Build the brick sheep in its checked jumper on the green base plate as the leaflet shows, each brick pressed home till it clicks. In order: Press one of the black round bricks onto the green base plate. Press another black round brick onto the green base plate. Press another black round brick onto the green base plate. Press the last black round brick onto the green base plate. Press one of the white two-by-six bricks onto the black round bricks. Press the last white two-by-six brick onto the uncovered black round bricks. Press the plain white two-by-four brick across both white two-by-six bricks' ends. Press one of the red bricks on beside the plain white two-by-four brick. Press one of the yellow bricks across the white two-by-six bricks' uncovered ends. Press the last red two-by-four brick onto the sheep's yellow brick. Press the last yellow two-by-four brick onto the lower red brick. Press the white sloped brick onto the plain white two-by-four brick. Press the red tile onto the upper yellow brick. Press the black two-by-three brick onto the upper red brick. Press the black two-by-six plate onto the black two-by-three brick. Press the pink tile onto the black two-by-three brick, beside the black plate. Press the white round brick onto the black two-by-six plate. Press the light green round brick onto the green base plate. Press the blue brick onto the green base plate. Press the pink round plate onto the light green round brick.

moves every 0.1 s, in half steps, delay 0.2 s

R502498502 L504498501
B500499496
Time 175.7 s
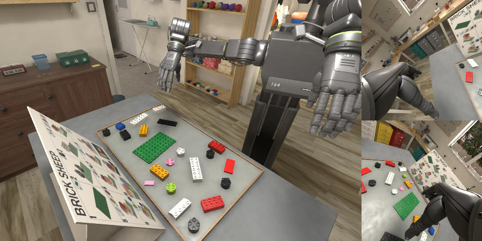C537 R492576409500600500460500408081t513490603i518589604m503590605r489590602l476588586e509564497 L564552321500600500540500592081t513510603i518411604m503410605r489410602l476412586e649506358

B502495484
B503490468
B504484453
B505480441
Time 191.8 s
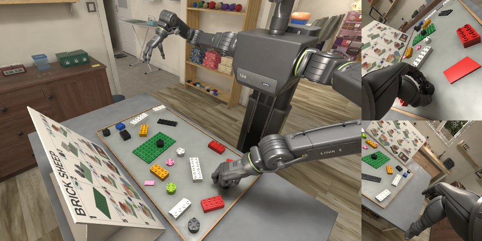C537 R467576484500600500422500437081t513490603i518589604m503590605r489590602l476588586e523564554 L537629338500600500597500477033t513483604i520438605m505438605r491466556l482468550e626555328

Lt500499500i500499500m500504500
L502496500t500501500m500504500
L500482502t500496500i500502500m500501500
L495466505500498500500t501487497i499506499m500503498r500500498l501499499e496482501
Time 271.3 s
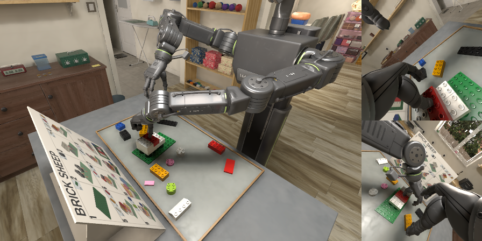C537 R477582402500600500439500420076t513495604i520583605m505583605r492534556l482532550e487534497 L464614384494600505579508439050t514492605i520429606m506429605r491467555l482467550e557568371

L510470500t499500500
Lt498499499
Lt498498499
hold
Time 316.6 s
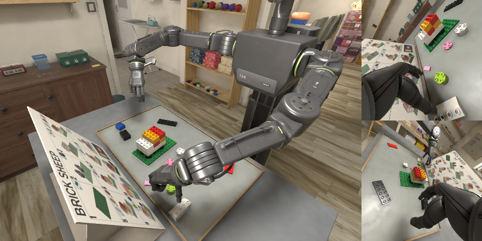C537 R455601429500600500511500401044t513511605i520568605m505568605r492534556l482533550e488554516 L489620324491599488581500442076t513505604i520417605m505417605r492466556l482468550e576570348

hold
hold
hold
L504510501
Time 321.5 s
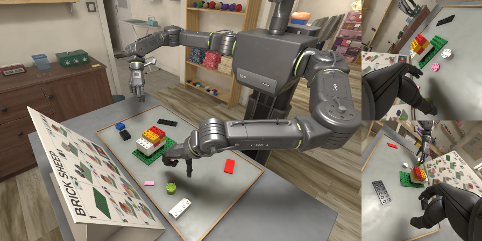C537 R455601429500600500511500401044t513511605i520568605m505568605r492534556l482533550e488554516 L495619340491599488581500442076t513505604i520417605m505417605r492466556l482468550e590569338

L473506424
L482514447
L493514469
hold
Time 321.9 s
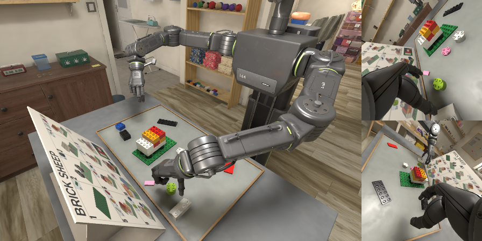C537 R455601429500600500511500401044t513511605i520568605m505568605r492534556l482533550e488554516 L490619326491599489581501442076t513505604i520417605m505417605r492466556l482468550e579569345

hold
hold
hold
hold
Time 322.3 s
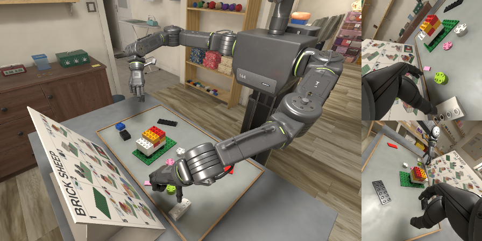C537 R455601429500600500511500401044t513511605i520568605m505568605r492534556l482533550e488554516 L489621324491599488581500442076t513505604i520417605m505417605r492466556l482468550e576569348

hold
hold
L505498503
hold
hold
L507498503
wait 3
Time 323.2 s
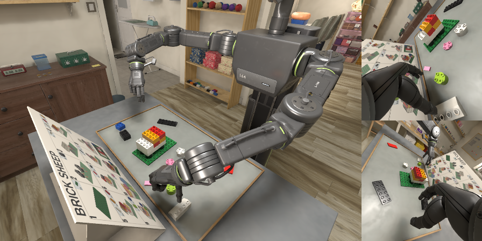C537 R455601429500600500511500401044t513511605i520568605m505568605r492534556l482533550e488554516 L489621324491599488581500442076t513505604i520417605m505417605r492466556l482468550e577569347

L504510501500500498500
L504520501
L503530503
L503530503
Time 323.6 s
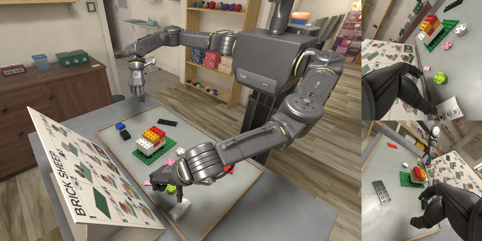C537 R455601429500600500511500401044t513511605i520568605m505568605r492534556l482533550e488554516 L489621324491599488581500442076t513505604i520417605m505417605r492466556l482468550e576570348

L505528503
L507522503
L511514514
L515506529
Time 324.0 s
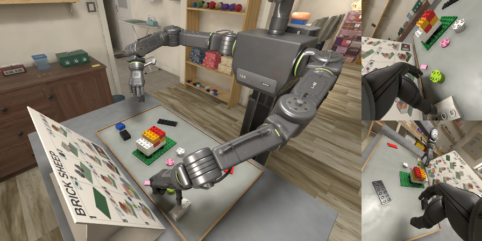C537 R455601429500600500511500401044t513511605i520568605m505568605r492534556l482533550e488554516 L489626324492599488581500442076t513505604i520417605m505417605r492466556l482468550e574572350

L522502544
L526500554
L528498559
L528498561
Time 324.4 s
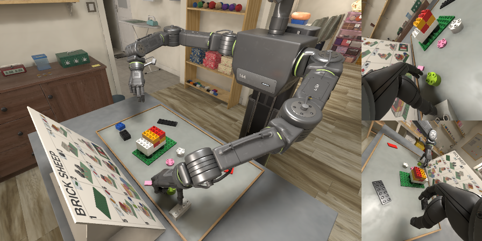C537 R455601429500600500511500401044t513511605i520568605m505568605r492534556l482533550e488554516 L491628328492599487581499442076t512505604i520417605m505417605r492466556l482468550e581573345

L528498561e541496474
L528500561e534494478
L528500559e529490481
L528500561
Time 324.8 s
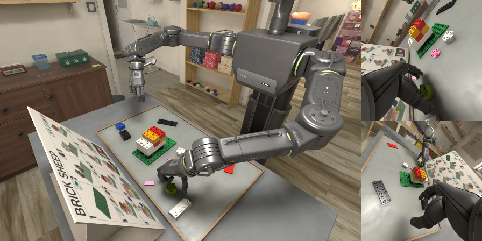C537 R455601429500600500511500401044t513511605i520568605m505568605r492534556l482533550e488554516 L494627338492599487582499442076t513505604i520417605m505417605r492466556l482468550e589573340

L528498559
L526498560
L525498556
L522498551
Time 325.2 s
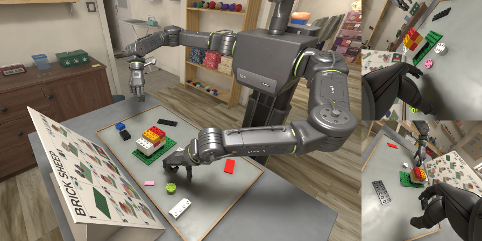C537 R455601429500600500511500401044t513511605i520568605m505568605r492534556l482533550e488554516 L498628347492599487582499442076t513505604i520417605m505417605r492466556l482468550e593572337

L516494535
L511486520
L506476507
L504468501
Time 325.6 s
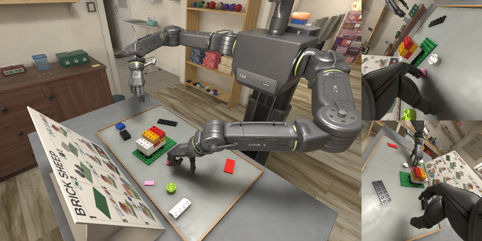C537 R455601429500600500511500401044t513511605i520568605m505568605r492534556l482533550e488554516 L501627355492599487581499442076t513505604i520417605m505417605r492466556l482468550e595571336

L502462500
L502462500
L502472502
L502482502
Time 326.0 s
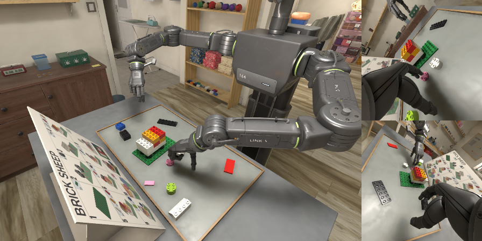C537 R455601429500600500511500401044t513511605i520568605m505568605r492534556l482533550e488554516 L501623355492599488581500442076t513505604i520417605m505417605r492466556l482468550e596569335

hold
hold
hold
hold
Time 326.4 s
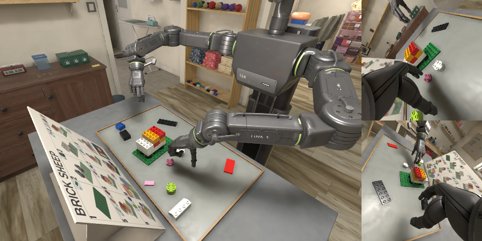C537 R455601429500600500511500401044t513511605i520568605m505568605r492534556l482533550e488554516 L501620355492599488581500442076t513505604i520417605m505417605r492466556l482468550e596568335

hold
hold
L502500498
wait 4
L497496486
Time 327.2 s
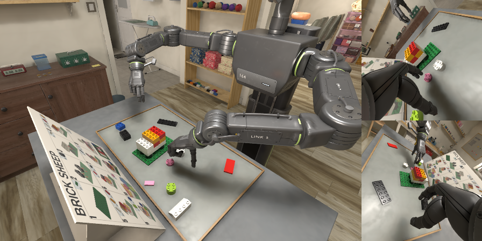C537 R455601429500600500511500401044t513511605i520568605m505568605r492534556l482533550e488554516 L501620355492599488581500442076t513505604i520417605m505417605r492466556l482468550e595568335

L491496469
L481492445
L473492424
L466490403
L459490392
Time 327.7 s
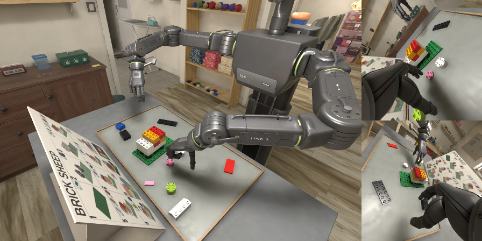C537 R455601429500600500511500401044t513511605i520568605m505568605r492534556l482533550e488554516 L499619350492599488581500442076t513505604i520417605m505417605r492466556l482468550e593568336

L461492392
L464498402
L473508424
L484514446
